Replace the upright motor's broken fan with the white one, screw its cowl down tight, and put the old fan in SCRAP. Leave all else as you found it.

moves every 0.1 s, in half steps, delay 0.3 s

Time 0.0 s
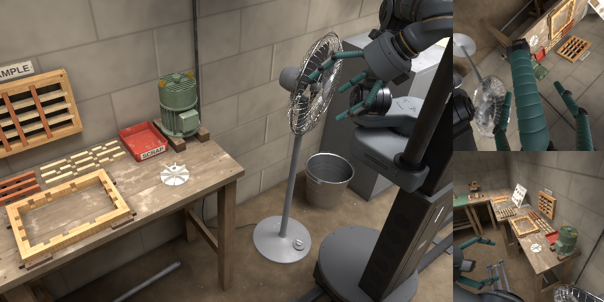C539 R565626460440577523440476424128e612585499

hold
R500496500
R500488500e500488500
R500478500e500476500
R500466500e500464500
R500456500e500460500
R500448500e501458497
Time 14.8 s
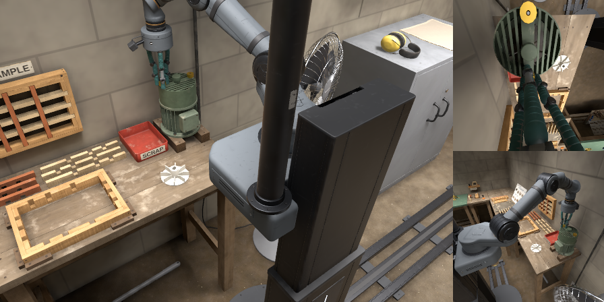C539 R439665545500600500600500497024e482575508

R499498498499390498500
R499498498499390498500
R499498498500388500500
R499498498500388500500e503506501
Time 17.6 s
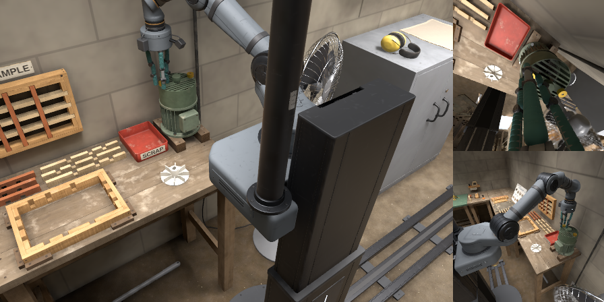C539 R439665545500600500485500599033e482575508

R500500500499618503500
R500500500501618502500
R499500498500618500500
R500500500500618500500
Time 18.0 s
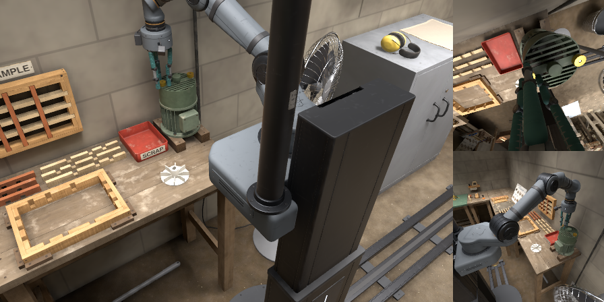C539 R439665545500600500568500573033e482575508

R498500501501618502500
R500500500501616502500e504504500
R500498500501618502500
R501500502498618501500
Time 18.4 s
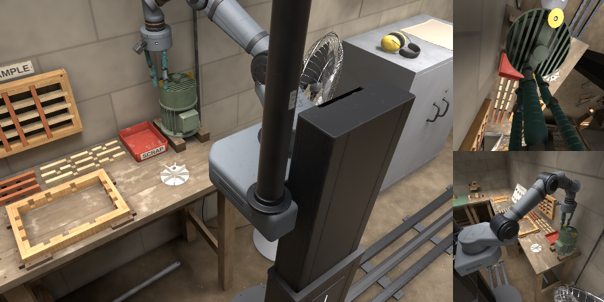C539 R438665545500600500600500492033e481575508

R500500500498618501500
R500502500500616500500
R499500498501616502496
R500500500501616502500
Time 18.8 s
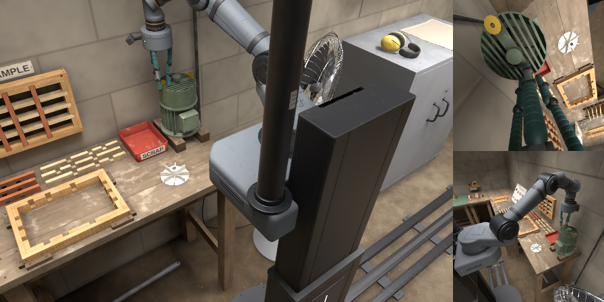C539 R439665545500600500555500417033e482575508

R500498500500602500487e502504499
R500500500500518500500
R500500500500430500500
R499500498500388500500
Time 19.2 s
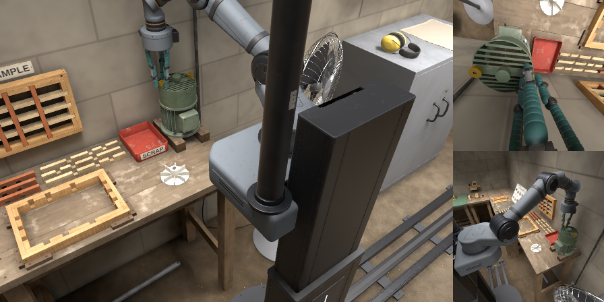C539 R439665545500600500475500403026e482575508

R499500498501382497500
R499500498501382497500
R499500498500382500500
R499500498500382500500
